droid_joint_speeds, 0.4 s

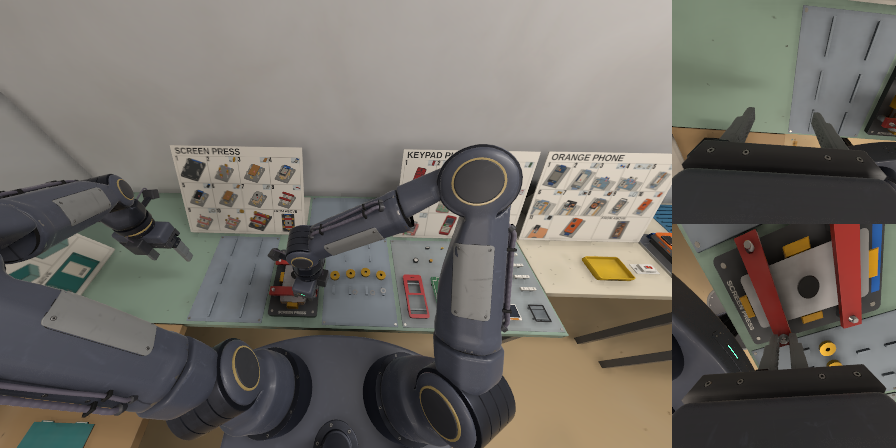R joints -23 49 37 111 -48 57 14, 290 77 55, 0 0 -100, 98 -22 0, 14. L joints 25 6 -10 103 -18 61 -27, 336 456 141, -1 0 -100, 0 -100 0, 82. Torso joints 482. Base. Camera 47 4 665, 62 2 -79, 3 -100 0

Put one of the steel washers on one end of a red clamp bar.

[0.02, -0.03, 0.02, 0.00, 0.03, 0.03, -0.03, 0.74, 0.00, 0.00, 0.00, 0.00, 0.00, 0.00, 0.00, 0.25, 0.000, 0.000, 0.000, 0.000]
